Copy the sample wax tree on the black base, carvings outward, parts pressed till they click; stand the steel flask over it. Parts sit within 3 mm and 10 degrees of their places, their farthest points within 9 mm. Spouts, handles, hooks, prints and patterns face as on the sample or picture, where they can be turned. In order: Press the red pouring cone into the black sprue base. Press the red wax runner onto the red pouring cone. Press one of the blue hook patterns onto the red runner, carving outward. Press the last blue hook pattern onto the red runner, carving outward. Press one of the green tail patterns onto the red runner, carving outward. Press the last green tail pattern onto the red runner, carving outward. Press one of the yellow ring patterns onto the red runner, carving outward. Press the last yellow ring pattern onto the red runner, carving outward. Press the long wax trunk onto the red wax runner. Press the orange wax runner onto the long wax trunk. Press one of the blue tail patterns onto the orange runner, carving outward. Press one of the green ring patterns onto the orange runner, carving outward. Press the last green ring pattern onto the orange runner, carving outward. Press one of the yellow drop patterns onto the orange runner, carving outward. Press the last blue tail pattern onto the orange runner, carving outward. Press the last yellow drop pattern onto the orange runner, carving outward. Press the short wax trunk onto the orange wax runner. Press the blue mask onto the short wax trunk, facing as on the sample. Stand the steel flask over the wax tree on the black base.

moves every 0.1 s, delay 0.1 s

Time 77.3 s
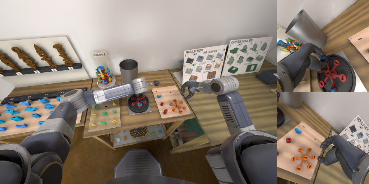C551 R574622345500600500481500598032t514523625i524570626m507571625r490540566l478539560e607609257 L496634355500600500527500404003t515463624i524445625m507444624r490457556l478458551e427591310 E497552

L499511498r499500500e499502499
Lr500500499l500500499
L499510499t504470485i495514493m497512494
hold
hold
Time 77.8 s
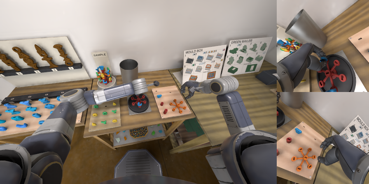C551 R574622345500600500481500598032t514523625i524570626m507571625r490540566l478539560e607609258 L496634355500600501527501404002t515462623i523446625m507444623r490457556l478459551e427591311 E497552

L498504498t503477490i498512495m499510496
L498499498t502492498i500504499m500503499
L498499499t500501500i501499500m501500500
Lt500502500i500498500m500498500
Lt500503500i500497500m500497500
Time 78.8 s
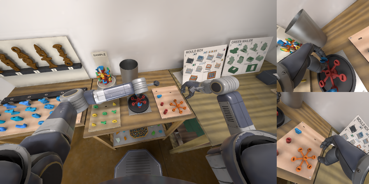C551 R574622345500600500481500598032t514523625i524570626m507571625r490540566l478539560e607609257 L496634354500600500527500404018t515470624i523437625m507436625r490460560l479461555e427591310 E497552

L499492499r500500502
L498485498r500500502l501500503
L493476493r500500502
L485472487500501500500r500500502l500500501e485489500
L473482477500502500500r500500502e472497492
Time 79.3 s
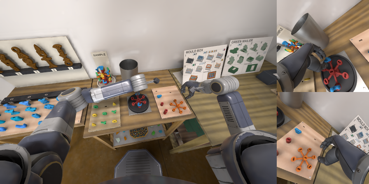C551 R574622345500600500481500598032t514523625i524570626m507571625r490540566l478539560e607609257 L495628353500600500527500404020t515471625i523436625m506436625r490460563l479461559e426589310 E497552

L462497469500503500500t500503499i500497500m500497500r500500502e461506482
L457505464e456510475
L457508464500502500500t500502500e455511469
L458509465500503500500e457510464
L459511465499503500500e457508458
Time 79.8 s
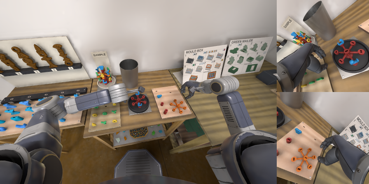C551 R574622345500600500481500598032t514523625i524570626m507571625r490540566l478539560e608609257 L474626336500600501522501403025t514473624i523433625m506433625r490460566l478461559e406591300 E497552

L463513467499502500500e461505456
L468516472500502500500e468503456
L480521483e480503468
L492524493
L499519499
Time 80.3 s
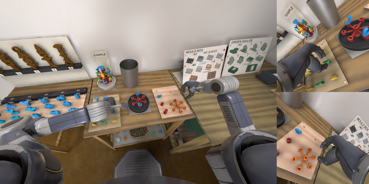C551 R574622345500600500481500598032t514523625i524570626m507571625r490540566l478539560e608609258 L459635323500600501519500402025t514473624i523433625m506433625r490460566l478461559e388594278 E497552

L500512500
hold
L499501498
hold
hold
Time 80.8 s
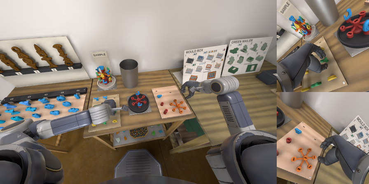C551 R574622345500600500481500598032t514523625i524570626m507571625r490540566l478539560e608609257 L458640322500600500519500402025t514473624i523433625m506433625r490460566l478461559e387596275 E497552

hold
hold
L500500500
L501499500
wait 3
Lt501494500i500503500m500504500
L499500498
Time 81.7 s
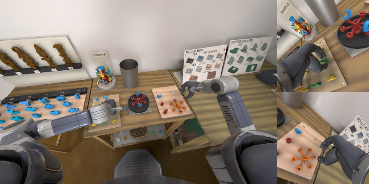C551 R574622345500600500481500598032t514523625i524570626m507571625r490540566l478539560e608609257 L459639323500600500519500402025t514473624i523433625m506433625r490460566l478461559e388596276 E497552

Lt500495500i500503500m500505500
Lt500495500i500503500m500505500
L500500499t500496500i500503500m500505500
Lt500496500i500504500m500505500
Lt500497500i500504500m500504500
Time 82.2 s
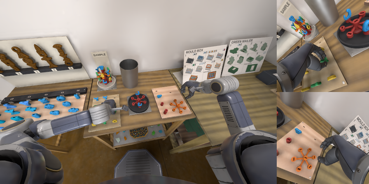C551 R574622345500600500481500598032t514523625i524570626m507571625r490540566l478539560e608609257 L459639322500600500519500402012t515466625i523437625m506440625r490460566l478461559e388596275 E497552

Li500504500
Lt499500500i500504501m500499500
Lt500497499i500499500m500502499
Lt501491497i500502499m500504498r500500498l501500499
Lt501486495i499504498m499507497r500500497l501500497
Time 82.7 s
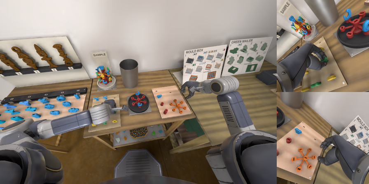C551 R574622345500600500481500598032t514523625i524570626m507571625r490540566l478539560e608609257 L459640322500600500519500402007t515464625i524442626m506443625r490460566l478461559e388596275 E497552

Lt501486495i499506498m499507497
Lm499508497r500500497l501500497
L500496499r500500497
L500489499l500500498
L507481503500506500500r500500497l500500498
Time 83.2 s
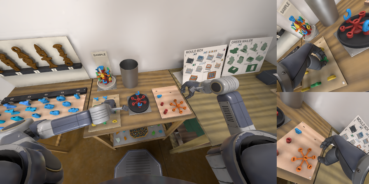C551 R574622345500600500481500598032t514523625i524570626m507571625r490540566l478539560e608609257 L459639322500600500519500402004t515461624i523441625m506444625r491460562l479460556e388596275 E497552

L520474511500514500500
L532471518500521500500r500499497l500499498e511481532
L540473522500524500500e515478536
L543475523500525500500e519480534
L544475524500525499500i499506498r499499499l500499498e521482531
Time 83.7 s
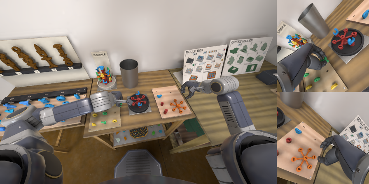C551 R574622345500600500481500598032t514523625i524570626m507571625r490540566l478539560e608609257 L471626330500600500491500400004t515461624i523441625m506444625r491459558l479460553e392588288 E497552

L544476524500525499500e522482529
L543477524501525499500e525481527
L544484525501525499500r500499499
L544496525501525499500
L537511521500523499500
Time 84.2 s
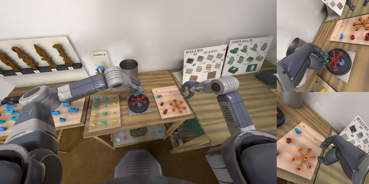C551 R574622345500600500481500598032t514523625i524570626m507571625r490540566l478539560e607609257 L495614344500600500446500416004t515462624i523442625m506444625r490458557l478459551e405578304 E497552

L523526513500518500500
L510531506501512500500
L501525501e501511497
L498513500501501499500
L498505499
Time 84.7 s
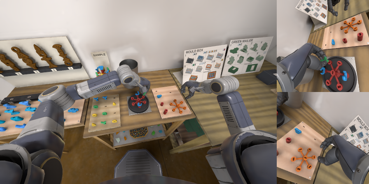C551 R574622344500600500481500598032t514523625i524570626m507571625r490540566l478539560e607609257 L507625350500600500424500435004t515462624i523442625m506444625r490458556l478459551e414583307 E497552

L499501499500500500500
hold
hold
L499500499500503500500
L499501499500507500500
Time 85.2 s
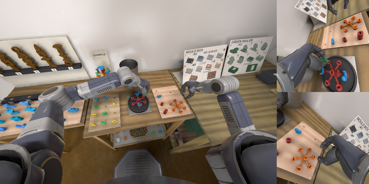C551 R574622345500600500481500598032t514523625i524570626m507571625r490540566l478539560e607609257 L507626351500600500424500435004t515462624i523442625m506444625r490458556l478459551e413583307 E497552

L499501500500508499500
L499501500500507499500
L499503499500505500500
L499505498
L499506498
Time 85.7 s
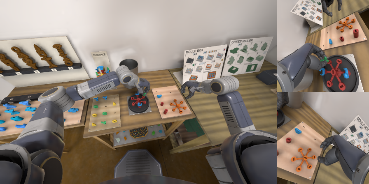C551 R574622345500600500481500598032t514523625i524570626m507571625r490540566l478539560e607609257 L507627351500600500417500444004t515462624i523442625m506444625r490458556l478459551e413584307 E497552

L499505498
L499503499
hold
hold
Lt500488496i499507497r500499500
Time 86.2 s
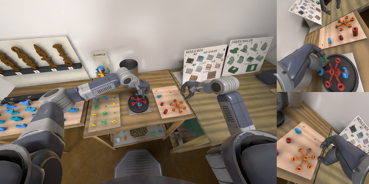C551 R574622345500600500481500598032t514523625i524570626m507571625r490540566l478539560e607609257 L507630351500600500417500445004t515462624i523442625m506444625r490458556l478459551e413586306 E497552

hold
hold
L499499498
hold
hold
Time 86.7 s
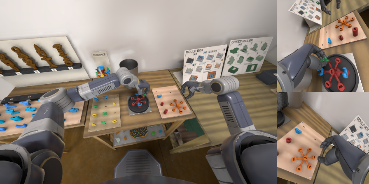C551 R574622345500600500481500598032t514523625i524570626m507571625r490540566l478539560e607609257 L507630351500600500417500445004t515462624i523442625m506444625r490457556l478459551e413586306 E497552

L498503498t501484494i498507498m500508496
L498507498t503474488i498512495m499513493l500500501
L499508498t504469485i497515494m499515491
L498509498
L498509499m501515492
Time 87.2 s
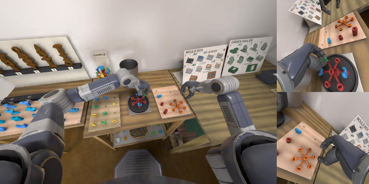C551 R574622345500600500481500598032t514523625i524570626m507571625r490540566l478539560e607609257 L507631351501600500417501445002t515461624i523443624m505445625r490457556l478459551e413587306 E497552

Ll500500499
L498509499
hold
L498508498t502477490i499511496m498511495
L498503498t500492498i500504499m499504499e500497501
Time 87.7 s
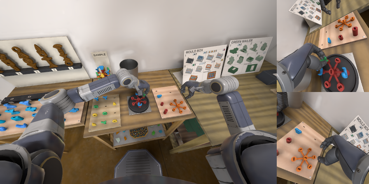C551 R574622345500600500481500598032t514523625i524570626m507571625r490540566l478539560e607609258 L507631351501600501417501445002t515461624i522443624m508445624r490457556l478459551e413587306 E497552

L498499498t500501500i500499500m500499500
L499499498t500502500i499498500m500498500
Lt500503499i499497499m500497499
Lt500504500i499496500m500497500
L499499498t500507500i501494500m500494500r500500503l500500503
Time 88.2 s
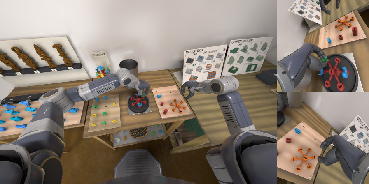C551 R574622345500600500481500598032t514523625i524570626m507571625r490540566l478539560e607609257 L507630350500600500417500445008t516464624i522440625m508442625r490457556l478459551e413586306 E497552

Li501497501r500502506l500501503
L499499499m499497500r500501504l501502506
Li501500501m498499501r500503504l501501503
L499498499i501500500r500502504l501502503
L499492499l501501503
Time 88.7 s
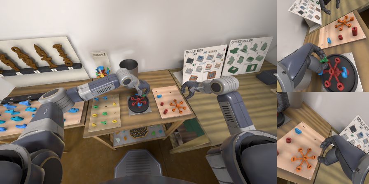C551 R574622345500600500481500598032t514523625i524570626m507571625r490540566l478539560e607609257 L507630350500600500417500445020t515471624i523436626m507436625r490460562l478460556e413586306 E497552

L497485498500499500500
L489479491500493500500r500499502
L477477483500486500500l500499501
L466485474500481500500e470496483
L458496468500478500500t500503500i500497500m500497500e467502476
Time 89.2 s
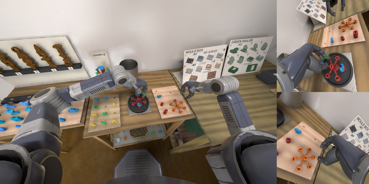C551 R574622344500600500481500598032t514523625i524570626m507571625r490540566l478539560e607609257 L502622347500600500423500436020t515471624i524436625m506436625r490460566l479461559e408583304 E497552

L455504466500477500500e468510470
L455507466500477501500e471512468
L456507466500477501500e474510467
L456508466499477500500
L456508466499477500500
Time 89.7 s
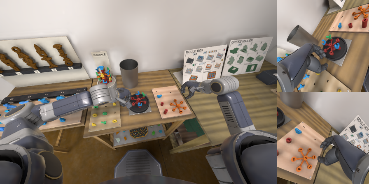C551 R574622345500600500481500598032t514523625i524570626m507571625r490540566l478539560e607609257 L477624327500600501460501408026t515474624i524433625m506433626r490459566l479461559e391587288 E497552

L456508466499477501500
L456509466499477501500e482507455
L456510467499477501500e483503451
L460513470499478501500e486502450
L466516474499481501500e490500453
